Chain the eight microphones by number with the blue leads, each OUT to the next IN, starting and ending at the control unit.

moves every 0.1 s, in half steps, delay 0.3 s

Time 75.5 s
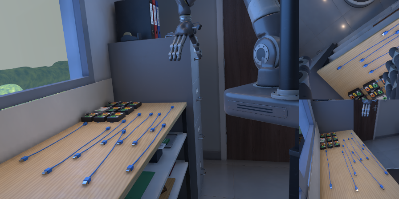C511 R551510584500600500418500443152t500408676i530590678m500590678r470590678e592423495

hold
Ri500503499r500503499
Ri500513494r500513494
Ri500520490r500520490
Ri500528483r500528483
Ri500521485r500521485
Ri500511491r500511491
Ri500505496r500505496
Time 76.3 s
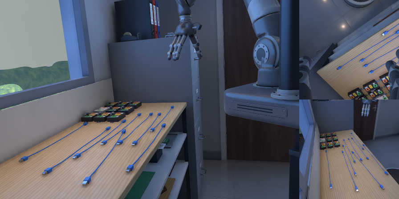C511 R551510584500600500418500443152t500407676i530616665m500590678r470616665e592423495

hold
Rt500501500i500507494m500499500r500507494
R502504506504500498500t500509500m500491500
R505510516508502495500t500512500i500503497m500488500r500503497
R510518535517504489500t500511499m500489499
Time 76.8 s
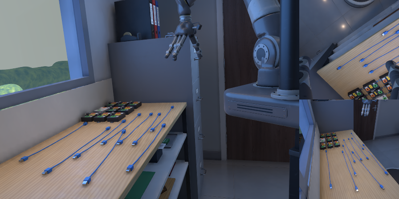C511 R551510584500600500418500443152t500407676i530621661m500590678r470621661e592423495

R515528555527504484500t500509499m500490499
R514534571537502480500t500507500m500489500
R511534583546500477500t500507500m500488500
R497528586549494479500t500507500m500488500
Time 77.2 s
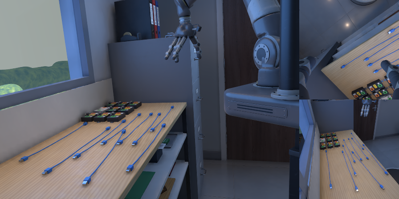C511 R553513590506599509417510445134t500420676i530624657m500577678r470624657e590424496

R479520583551488485500t500507500m500488500
R459510574551482491500t500508500m500488500
R438504562548474495500t500508499m500488500
R417502545544468499500t500509499m500488497
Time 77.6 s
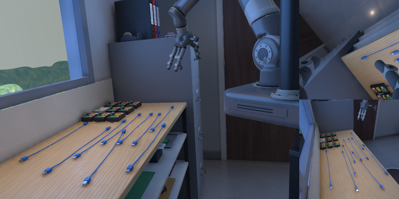C511 R554520608521589541422540452111t500428676i530625657m500562678r470625657e583426498

R402504526538462504500t500509500m500488492
R401504508528462506500t500509500m500487486
R410506496520464507500t500510500m500488485
R430506492514470507500t500510500m500489490
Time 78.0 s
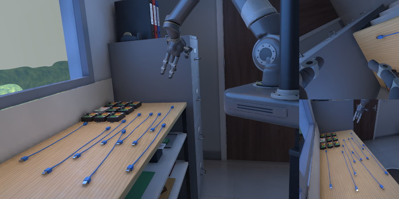C511 R536521622509567574434559454083t500438676i530625657m500544675r470625657e575428496

R452504491508480504500t500510497m500490496
R474500494504490502500t500512490m500494499
Rt500512486m500495500
Rt500512485m500496500
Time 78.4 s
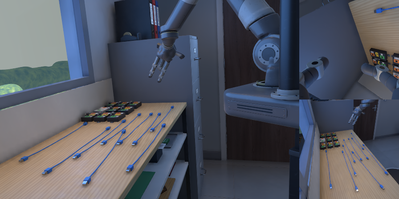C511 R521522621492560580442562448060t500448676i530625657m500531660r470625657e570429494

R500500500t500511490
Rt500508495
R498500500500498500500t500506499
R492500496500494502500t500505501
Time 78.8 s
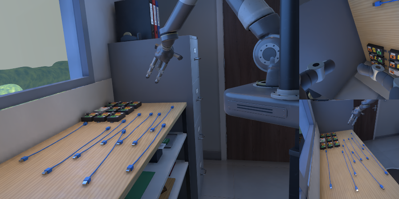C511 R519522621489559580443562447035t500466659i530625657m500524660r470625657e570429494

R481500491498490502500t500503501m500499500
R461502484498480502500t500506499i500497503m500493497r500497503
R443504476498470502500t500501500i500501500m500499500r500501500
R436506470496464502500t500506498i500496503m500492497r500496503
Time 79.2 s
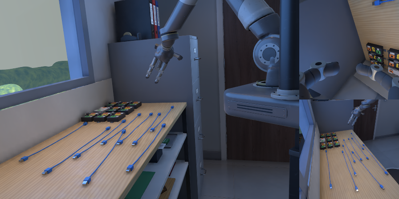C511 R517522620485559579444561444028t500472658i530625657m500523660r470625657e570429494

R434504468496462504500t500501500i500501499m500503501r500501499
R438504466496464504500i500503498r500503498e529500522
R444504464496466504500t500499501i500505496r500505496e546500533
R450500465496468504500e538500528
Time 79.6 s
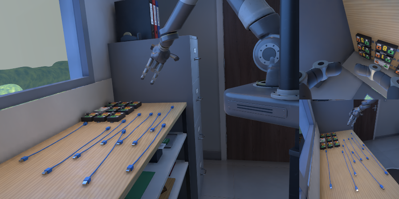C511 R503523614465561572460559430018t500476657i530620661m500518658r470620661e571428494

R449504455494466504500e515500513
R446512438490462503500e498500502
R456530427486466499500
R475552420480474495500
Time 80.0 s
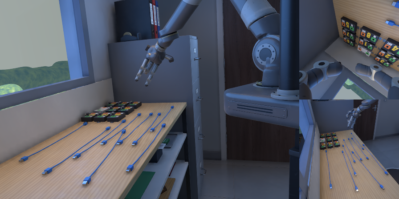C511 R492524606450562560475556421024t500475658i530625657m500522660r470625657e577428499

R489568413477480491500
R502576406473486486500
R514574401471490482500
R526566397471492476500
